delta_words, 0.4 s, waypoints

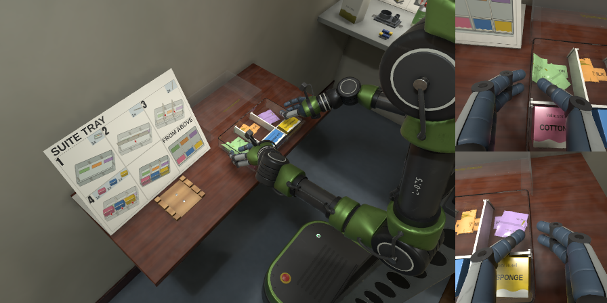R 229 851 862, -57 64 51, 66 0 75, 18, tips 0 -18 146, 12 17 147, -12 17 147. L 51 852 663, -57 65 51, 67 0 75, 18, tips 0 18 146, 12 -17 147, -12 -17 147. Base. Camera 895, 2 79 62, 100 -2 0

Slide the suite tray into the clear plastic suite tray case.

R down 5 near 1 open 1t500500500i500500500m500500500 L down 5 open 1t500500500i500500500m500500500 B500500500
